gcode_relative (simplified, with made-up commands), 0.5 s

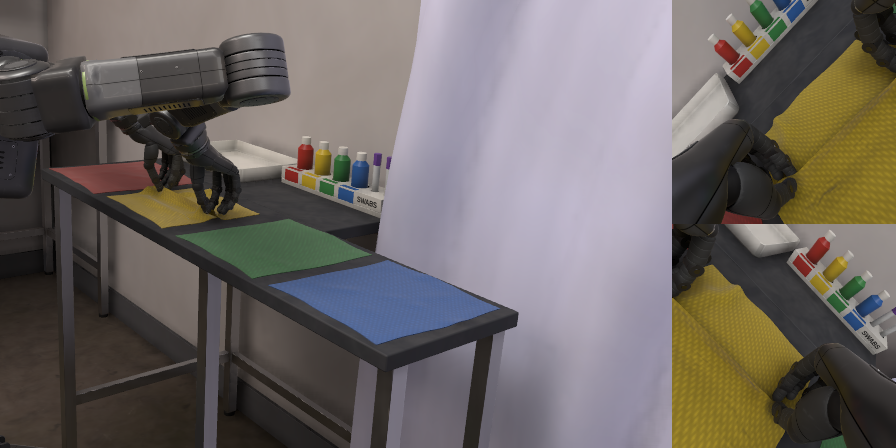R 447 -85 21, -1 0 -100, 98 22 -1, 5, tips 15 43 122, 20 57 124, 5 68 124, -12 60 121, -27 62 110. L 445 101 21, -1 0 -100, -98 19 1, 2, tips 16 -43 122, 21 -56 126, 4 -63 124, -12 -55 122, -27 -57 110. Base. Camera -351 -1377 445, 63 72 -28, 76 -64 7

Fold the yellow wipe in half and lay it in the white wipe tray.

T1 G91 G1 X0.2 Y0.4 Z13.6 A0.0 B0.0 C0.0 S0.0
T1 M100 (thumb) -0.3 0.9 -0.4
T1 M100 (index) -0.5 -1.3 -0.3
T2 G91 G1 X-0.1 Y0.1 Z13.5 A0.0 B0.0 C0.0 S0.0
